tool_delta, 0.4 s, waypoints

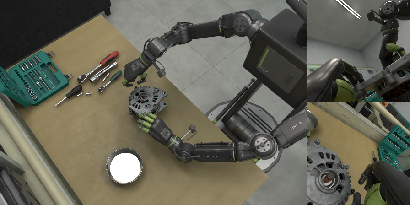R -90 1095 679, -2 100 1, -94 -1 -34, 9, tips 18 30 107, 18 64 108, 6 43 74, -10 40 66, -21 39 59. L -51 1091 516, -77 30 56, 26 95 -15, 9, tips 16 -34 123, 24 -57 125, 5 -58 124, -12 -54 121, -28 -56 109. Camera 1968, -1 88 47, 100 1 0

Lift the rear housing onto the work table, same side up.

R499500513500500500499t500500499i500500500m500500500r500500499l500500500 L499500499500500501491t500470486i496519491m500510496l500500500
